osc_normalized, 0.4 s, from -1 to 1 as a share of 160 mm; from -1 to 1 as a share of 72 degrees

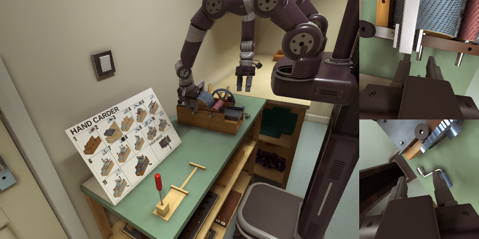R 314 -90 166, -9 32 -94, 89 -40 -22, 50. L 481 174 138, 3 -31 -95, -100 -10 0, 32. Base. Camera -5 954 581, 52 -71 -48, -83 -56 -7

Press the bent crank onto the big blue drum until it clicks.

[-0.194, 0.022, -0.200, -0.030, -0.156, 0.256, -0.07, -0.002, 0.001, 0.001, 0.000, 0.000, 0.000, 0.31, 0.000, 0.000, 0.000]
